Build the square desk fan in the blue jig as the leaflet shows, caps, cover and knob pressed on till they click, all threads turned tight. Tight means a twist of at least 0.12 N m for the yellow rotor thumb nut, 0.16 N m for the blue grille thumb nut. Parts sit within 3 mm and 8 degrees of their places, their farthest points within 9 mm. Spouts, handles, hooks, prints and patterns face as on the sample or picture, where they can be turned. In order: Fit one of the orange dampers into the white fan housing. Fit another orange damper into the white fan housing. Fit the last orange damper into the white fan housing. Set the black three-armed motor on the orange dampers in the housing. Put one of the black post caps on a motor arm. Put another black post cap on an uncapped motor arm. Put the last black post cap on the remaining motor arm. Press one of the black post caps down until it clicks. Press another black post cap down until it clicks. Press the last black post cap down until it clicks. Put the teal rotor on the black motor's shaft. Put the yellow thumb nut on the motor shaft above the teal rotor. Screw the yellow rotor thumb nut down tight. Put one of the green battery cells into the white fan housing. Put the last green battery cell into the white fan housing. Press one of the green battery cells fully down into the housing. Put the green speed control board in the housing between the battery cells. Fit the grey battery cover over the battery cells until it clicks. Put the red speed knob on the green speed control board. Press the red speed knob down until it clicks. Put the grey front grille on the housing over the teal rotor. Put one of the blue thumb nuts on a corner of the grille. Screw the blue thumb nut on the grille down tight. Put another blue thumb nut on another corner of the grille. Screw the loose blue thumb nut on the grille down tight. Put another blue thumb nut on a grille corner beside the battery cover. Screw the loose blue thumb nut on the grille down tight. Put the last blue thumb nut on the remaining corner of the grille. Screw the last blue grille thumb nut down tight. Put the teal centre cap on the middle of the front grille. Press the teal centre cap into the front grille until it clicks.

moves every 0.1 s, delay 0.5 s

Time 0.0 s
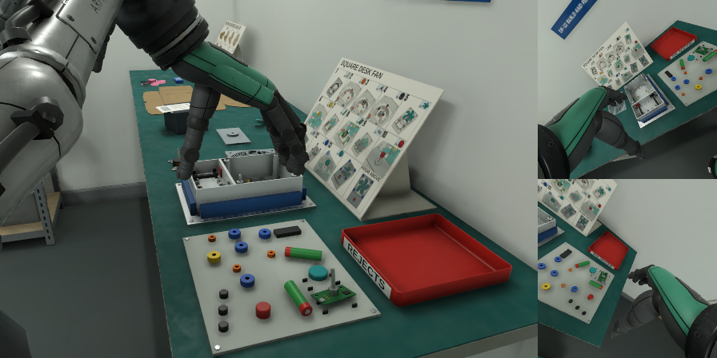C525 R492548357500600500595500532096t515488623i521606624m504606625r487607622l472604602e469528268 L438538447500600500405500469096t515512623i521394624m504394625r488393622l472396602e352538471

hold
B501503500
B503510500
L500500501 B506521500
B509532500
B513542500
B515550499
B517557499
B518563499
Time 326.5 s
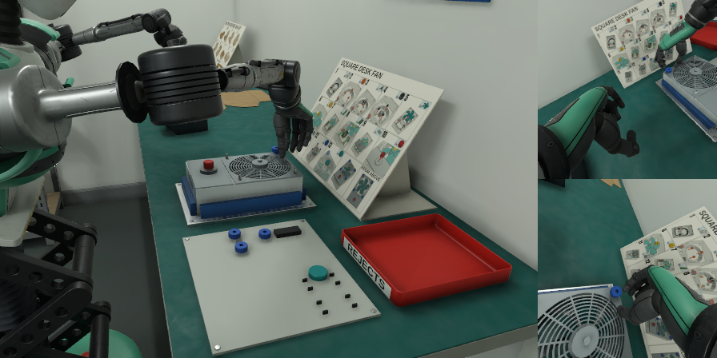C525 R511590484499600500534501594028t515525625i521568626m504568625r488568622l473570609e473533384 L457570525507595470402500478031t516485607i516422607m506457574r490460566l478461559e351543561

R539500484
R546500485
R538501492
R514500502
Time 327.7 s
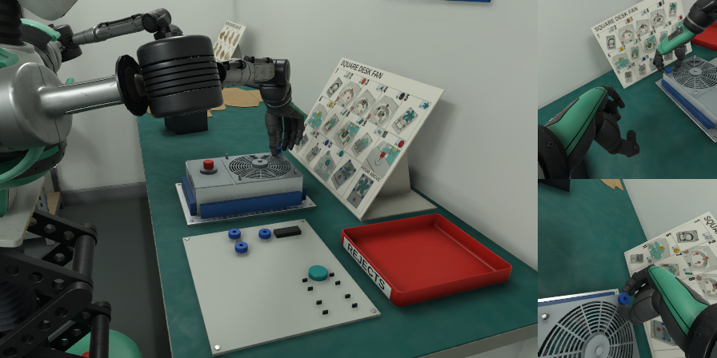C525 R501590488499600499534501594028t515525625i521568626m504568625r488568622l473570609e472528385 L457570526507595470402500478031t516485607i516422607m506457574r490460566l478461559e351543561

R538501492
R514501502
R484500513e499494509
R463499517e497485507
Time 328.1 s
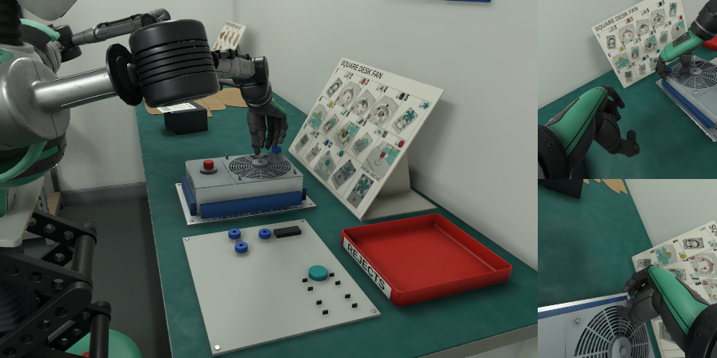C525 R499590486499600500533500594028t515525625i521568626m504568625r488572622l473570609e472529382 L457570526507595470402500478031t516485607i516422607m506457574r490460566l478461559e351543561

R455499514e496482504
R466500504 L499500500
R489499494
R517500486
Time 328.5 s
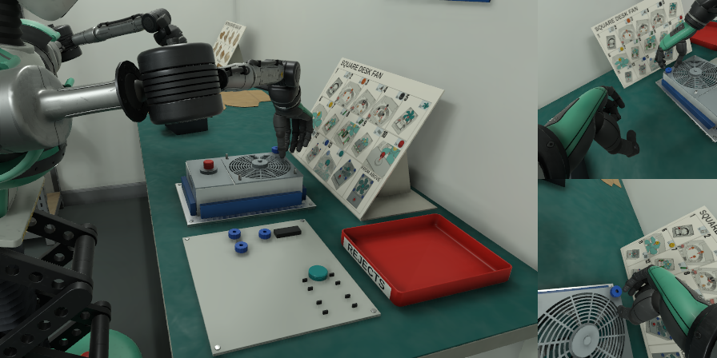C525 R511590484499600500534501594028t515525625i521568626m504568625r488568622l473570609e473532384 L457570525507595470402500478031t516485607i516422607m506457574r490460566l478461559e351543561

R539500483
R546501485
R538501492
R515500501e500501507
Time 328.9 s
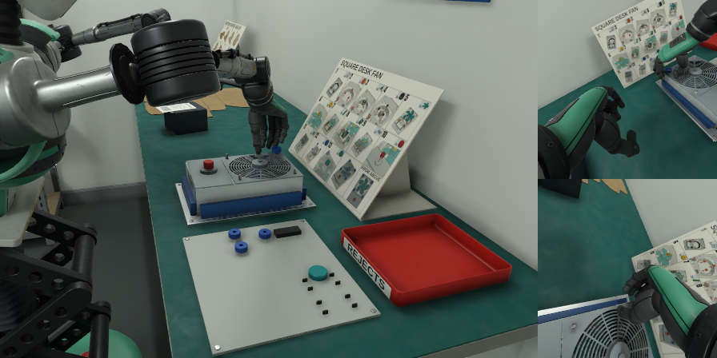C525 R495590489500600499534501594028t515525625i521568626m504568625r488568622l473570609e471526385 L457570526507595470402500478031t516485607i516422607m506457574r490460566l478461559e351543561

R488499509
R477499510
R484500506
hold
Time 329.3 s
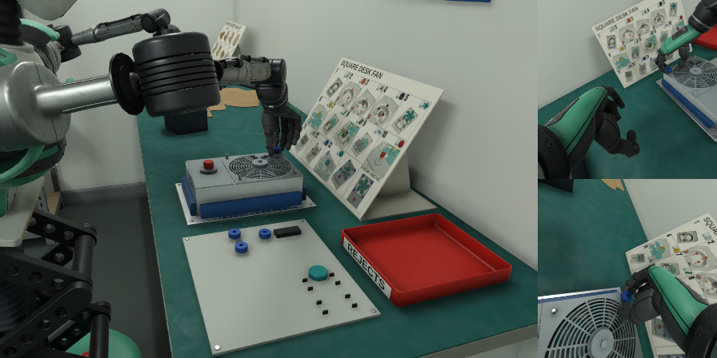C525 R506590484499600500533501594030t515525625i521571626m504570626r488569622l473570609e472531382 L457570526507595470402500478031t516485607i516422607m506457574r490460566l478461559e351543561

hold
hold
hold
R479499506
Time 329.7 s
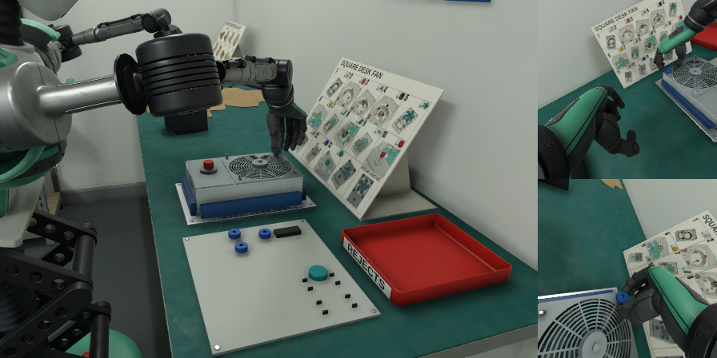C525 R506590486499600499534501594028t515525625i521568626m504568625r488568622l473570609e472530384 L457570525507595470402500478031t516485607i516422607m506457574r490460566l478461559e351543561

R462500510
R472500503
R499499492
R529500484e501506490
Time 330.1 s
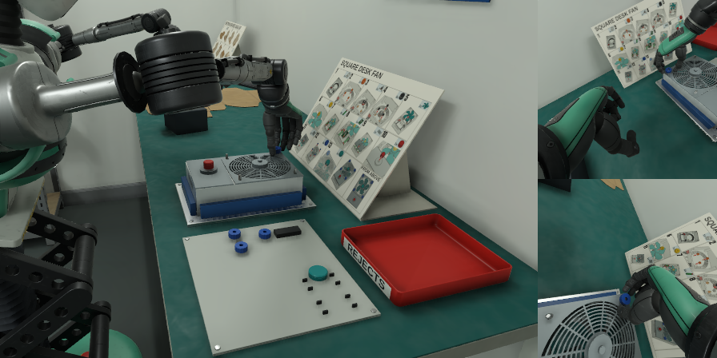C525 R505590487499600499534501594028t515525625i521568626m504568625r488568622l473570609e472529384 L457570525507595470402500478031t516485607i516422607m506457574r490460566l478461559e351543561

R544500483e503511497
R544501488
R527501497m500496499
R499500508
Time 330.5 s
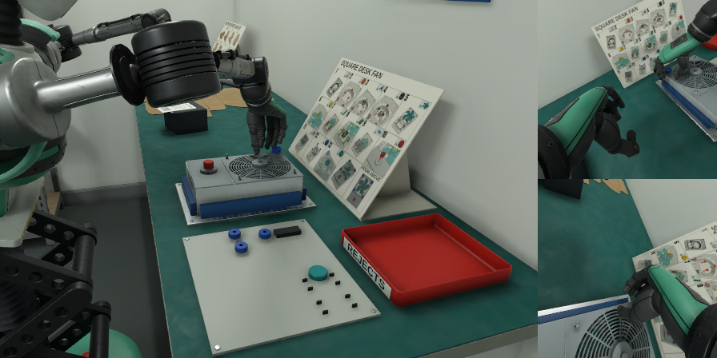C525 R495591489500600499533501594028t515525625i521568626m504568625r487568622l473570609e472527384 L457570526507595470402500478031t516485607i516422607m506457574r490460566l478461559e351543561

R473499516
R457499516
R457499510e496483502
R477499499
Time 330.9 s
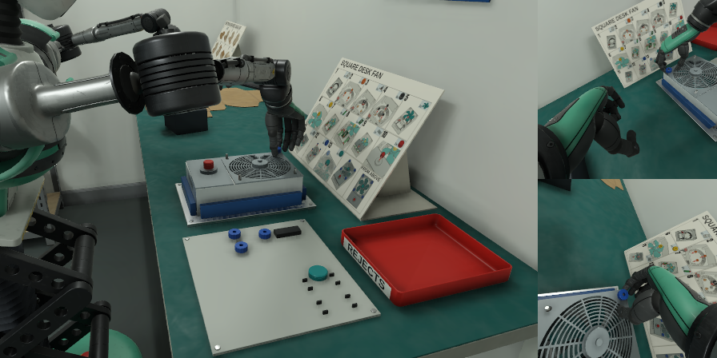C525 R508590484499600500533501594029t515525625i521570626m504569626r488568622l473570609e472530383 L457570526507595470402500478031t516485607i516422607m506457574r490460566l478461559e351543561

R502500489
R529501483
R544500484
R543501489
